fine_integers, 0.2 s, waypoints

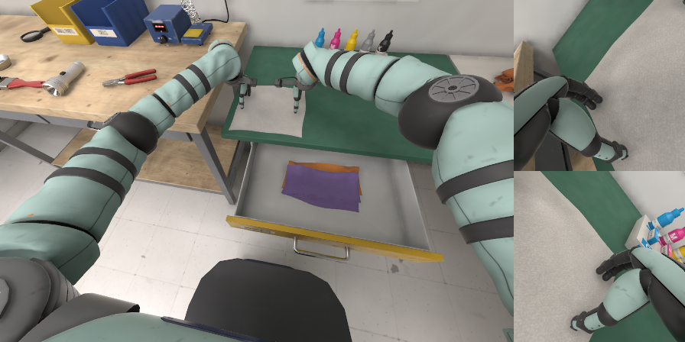R 730 -19 823, -6 0 -100, 100 0 -6, 64, tips 13 1 105, 18 78 106, 3 78 106. L 730 169 822, -6 0 -100, -100 6 6, 64, tips 13 -1 104, 18 -77 105, 3 -78 105. Base. Head 10 46. Camera 201 15 1243, 48 12 -87, 17 -98 -4
73001,-1944,82332,-21938,-21864,697,6411,1256,91,10469,1775,7765,10556,314,7760,10562,72996,16870,82193,21247,-22501,-642,6420,1259,-76,10426,1794,-7744,10501,313,-7769,10525,0,0,0,1751,8018

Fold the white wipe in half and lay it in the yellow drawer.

73073,-1969,82348,-21950,-21863,686,6412,1263,100,10472,1770,7784,10554,318,7778,10563,72996,16798,82179,21251,-22504,-649,6427,1272,-63,10410,1787,-7779,10484,318,-7788,10526,3,-13,1,1754,8018
